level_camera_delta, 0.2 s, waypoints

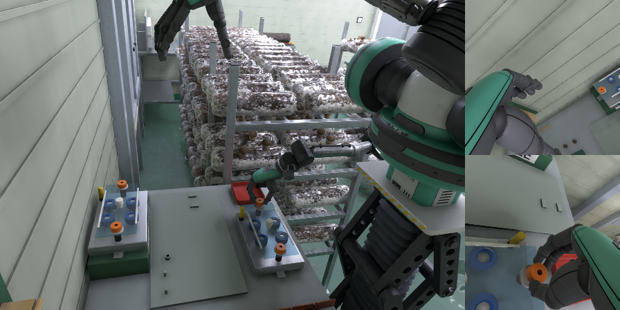R 132 627 835, 0 100 -1, -95 0 33, 19, tips 15 30 124, 24 65 125, 6 63 125, -10 43 56, -22 41 51. L -58 114 577, 0 100 0, 98 0 22, 96, tips 15 12 123, 21 -106 124, 4 -106 125, -13 -107 122, -28 -104 102. Base. Camera 720, 3 48 87, 100 -6 0

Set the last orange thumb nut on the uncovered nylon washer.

R500503500500500500485t501513496i499493498m500493497r500500500l500500500 L500500500 B500500500
